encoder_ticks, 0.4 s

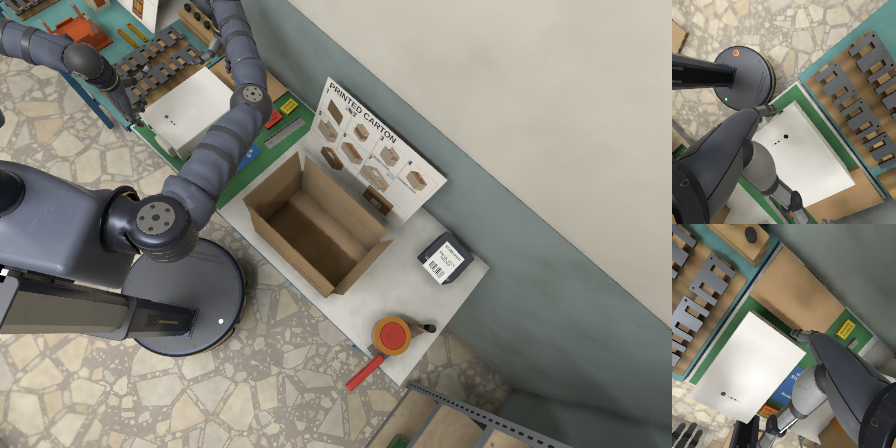R joints 82 16 -82 47 92 -95 63, 605 -103 1033, -65 40 -64, 55 -34 -77, 96, tips 15 -36 106, 24 130 110, 4 137 116, -15 131 110, -31 125 83. L joints 96 31 -105 117 -103 70 57, 482 49 1033, 65 -40 -65, 55 -34 76, 96, tips 15 36 106, 24 -130 110, 4 -137 116, -15 -131 110, -17 -32 84. Torso joints 786. Base. Camera -58 -488 1969, 30 -6 -95, 20 -97 13
2986,2234,1111,2587,3099,964,2761,96,15,-36,106,24,130,110,4,137,116,-15,131,110,-31,125,83,3136,2399,850,3381,881,2841,2700,96,15,36,106,24,-130,110,4,-137,116,-15,-131,110,-17,-32,84,786,0,0,2048

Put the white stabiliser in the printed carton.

2972,2232,1111,2585,3092,976,2760,96,16,-36,106,24,130,110,4,136,117,-15,131,110,-31,125,84,3119,2396,841,3373,862,2832,2700,96,15,36,106,24,-130,110,4,-136,116,-15,-131,110,-17,-32,77,786,0,0,2048
